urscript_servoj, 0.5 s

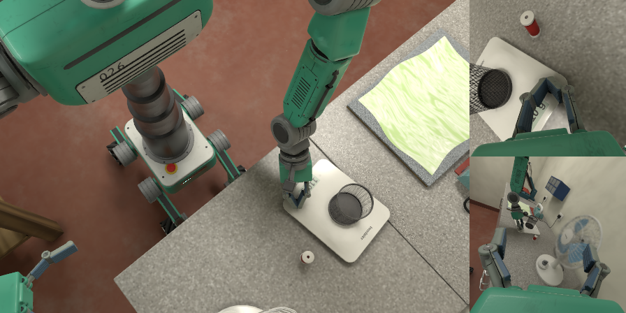R joints 152 14 -34 120 78 -98 7, 433 -324 1197, 36 93 -7, 88 -32 35, 116. L joints 127 1 20 119 9 27 140, 522 115 904, 55 -27 -79, -57 -81 -12, 0. Torso joints 344. Camera 598 -127 1917, -25 18 -95, 60 80 0
servoj([2.6521, 0.2426, -0.5855, 2.0923, 1.3558, -1.7028, 0.1181]) # right
rq_move(0) # right
servoj([2.2119, 0.0090, 0.3471, 2.0689, 0.1599, 0.4778, 2.4376]) # left
rq_move(255) # left
set_torso([0.344])

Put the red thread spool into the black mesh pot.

servoj([2.6508, 0.2425, -0.5843, 2.0907, 1.3568, -1.7024, 0.1192]) # right
servoj([2.3242, 0.0254, 0.3547, 2.1271, 0.1974, 0.4241, 2.4238]) # left
